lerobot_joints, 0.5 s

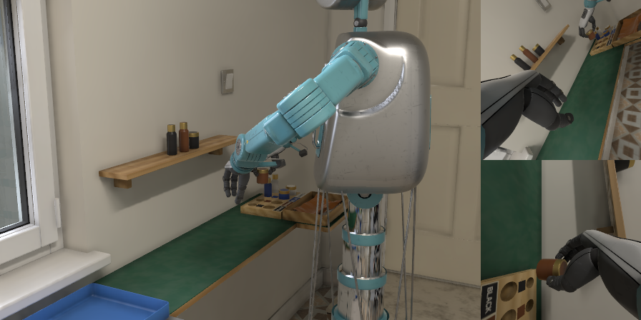R joints 48 72 -96 123 -8 -55 58, 374 -345 182, 24 -43 -87, 89 46 2, 37, tips 15 21 124, 22 71 125, 4 73 125. L joints 50 76 -87 126 49 -15 9, 344 199 243, 15 -21 -97, -56 79 -26, 26, tips 15 -27 124, 21 -67 125, 4 -68 125. Torso joints 438. Base. Camera -33 1699 678, 23 -95 -21, -97 -23 -1
{"right_j1.pos": 47.8, "right_j2.pos": 72.4, "right_j3.pos": -95.6, "right_j4.pos": 123.4, "right_j5.pos": -8.1, "right_j6.pos": -55.3, "right_j7.pos": 58.0, "right_grip.pos": 38, "right_thumb_x.pos": 15.3, "right_thumb_y.pos": 20.7, "right_thumb_z.pos": 124.3, "right_index_x.pos": 21.6, "right_index_y.pos": 71.2, "right_index_z.pos": 125.0, "right_middle_x.pos": 3.7, "right_middle_y.pos": 73.3, "right_middle_z.pos": 125.2, "left_j1.pos": 49.8, "left_j2.pos": 75.8, "left_j3.pos": -86.8, "left_j4.pos": 126.1, "left_j5.pos": 48.9, "left_j6.pos": -14.6, "left_j7.pos": 9.5, "left_grip.pos": 27, "left_thumb_x.pos": 15.2, "left_thumb_y.pos": -26.5, "left_thumb_z.pos": 123.8, "left_index_x.pos": 20.8, "left_index_y.pos": -67.1, "left_index_z.pos": 125.0, "left_middle_x.pos": 4.3, "left_middle_y.pos": -67.7, "left_middle_z.pos": 125.3, "t1.pos": 438.1, "forward.pos": 0.0, "left.pos": 0.0, "turn_left.pos": 0.0}

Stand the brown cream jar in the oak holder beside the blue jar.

{"right_j1.pos": 42.0, "right_j2.pos": 71.2, "right_j3.pos": -92.9, "right_j4.pos": 114.7, "right_j5.pos": -7.5, "right_j6.pos": -62.5, "right_j7.pos": 72.1, "right_grip.pos": 23, "right_thumb_x.pos": 15.5, "right_thumb_y.pos": 33.2, "right_thumb_z.pos": 122.1, "right_index_x.pos": 21.2, "right_index_y.pos": 64.6, "right_index_z.pos": 123.9, "right_middle_x.pos": 3.8, "right_middle_y.pos": 67.8, "right_middle_z.pos": 123.5, "left_j1.pos": 49.7, "left_j2.pos": 75.9, "left_j3.pos": -86.7, "left_j4.pos": 126.1, "left_j5.pos": 48.8, "left_j6.pos": -14.6, "left_j7.pos": 9.5, "left_grip.pos": 27, "left_thumb_x.pos": 15.1, "left_thumb_y.pos": -26.4, "left_thumb_z.pos": 123.9, "left_index_x.pos": 20.8, "left_index_y.pos": -67.4, "left_index_z.pos": 125.3, "left_middle_x.pos": 4.3, "left_middle_y.pos": -67.2, "left_middle_z.pos": 125.3, "t1.pos": 438.1, "forward.pos": -0.1, "left.pos": -0.2, "turn_left.pos": 0.0}
